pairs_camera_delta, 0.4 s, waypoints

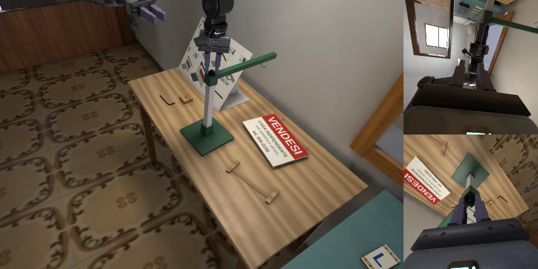R 34 -220 828, -5 68 73, -100 -8 1, 22. L -147 -394 833, 68 61 -40, 73 -48 49, 28. Base. Camera 790, 3 -68 -74

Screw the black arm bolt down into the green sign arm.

R: position x=+0 y=+0 z=+0 rotation rx=+2.3 ry=-33.3 rz=-36.2 | base forward=+0 left=+0 turn_left=+0.0
